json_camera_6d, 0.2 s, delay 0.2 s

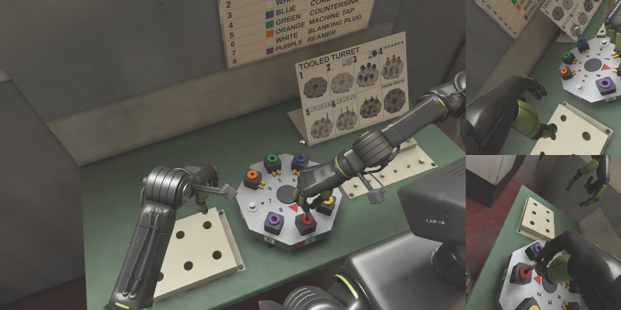R 194 129 823, 1 63 77, -100 7 -4, 1, tips 15 37 124, 24 54 125, 6 54 125, -10 40 61, -21 39 56. L -59 97 769, 10 62 78, -18 78 -60, 58, tips 15 -10 125, 24 -83 126, 6 -83 125, -10 -40 66, -21 -40 59. Base. Camera 929, -10 -62 -78
{"right": {"position": [0.194, 0.129, 0.823], "rotation": [0.079, 0.771, -0.632, -0.997, 0.066, -0.044], "gripper": 0.001, "thumb": [0.015, 0.037, 0.124], "index": [0.024, 0.054, 0.125], "middle": [0.006, 0.054, 0.125], "ring": [-0.010, 0.040, 0.061], "little": [-0.021, 0.039, 0.056]}, "left": {"position": [-0.059, 0.097, 0.769], "rotation": [0.978, 0.084, -0.189, -0.183, 0.778, -0.601], "gripper": 0.058, "thumb": [0.015, -0.010, 0.125], "index": [0.024, -0.083, 0.126], "middle": [0.006, -0.083, 0.125], "ring": [-0.010, -0.040, 0.066], "little": [-0.021, -0.040, 0.059]}, "base": [0.000, 0.000, 0.000]}

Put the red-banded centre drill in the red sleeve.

{"right": {"position": [0.197, 0.130, 0.824], "rotation": [0.079, 0.771, -0.632, -0.997, 0.066, -0.044], "gripper": 0.000, "thumb": [0.015, 0.041, 0.123], "index": [0.023, 0.051, 0.124], "middle": [0.006, 0.052, 0.124], "ring": [-0.010, 0.040, 0.061], "little": [-0.021, 0.039, 0.056]}, "left": {"position": [-0.059, 0.097, 0.769], "rotation": [0.978, 0.085, -0.188, -0.183, 0.778, -0.601], "gripper": 0.058, "thumb": [0.015, -0.010, 0.125], "index": [0.024, -0.084, 0.126], "middle": [0.006, -0.084, 0.125], "ring": [-0.010, -0.040, 0.066], "little": [-0.022, -0.040, 0.058]}, "base": [0.000, 0.000, 0.000]}
